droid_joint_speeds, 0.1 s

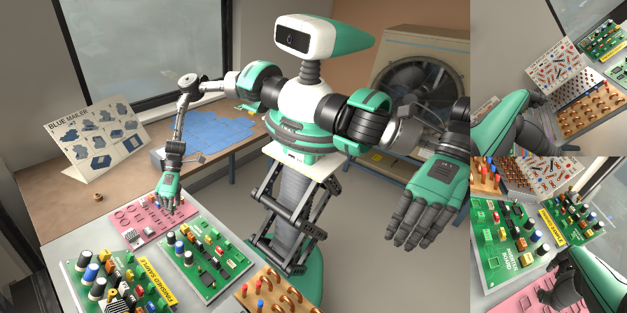R joints 74 68 -93 113 62 -37 21, 464 -198 79, 0 1 -100, 83 56 1, 21, tips 15 22 125, 15 72 125, 6 43 74, -10 40 66, -21 39 59. L joints 112 116 -69 130 99 -88 16, 296 420 394, 0 -1 -100, -100 0 0, 96, tips 15 12 123, 21 -106 124, 4 -106 125, -13 -107 122, -28 -104 102. Torso joints 309. Base. Camera 775 449 783, -56 -60 -57, -73 69 0

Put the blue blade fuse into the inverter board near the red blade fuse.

[-0.12, 0.24, 0.11, 0.05, -0.45, -0.15, 0.77, 0.78, 0.000, 0.000, 0.000, 0.000, 0.000, 0.000, 0.000, 0.000, 0.000, 0.000, 0.000, 0.000, 0.000, 0.000, 0.000, 0.00, 0.00, 0.00, 0.00, 0.00, 0.00, 0.00, 0.00, 0.000, 0.000, 0.000, 0.000, 0.000, 0.000, 0.000, 0.000, 0.000, 0.000, 0.000, 0.000, 0.000, 0.000, 0.000, 0.000, 0.000, 0.000, 0.00]
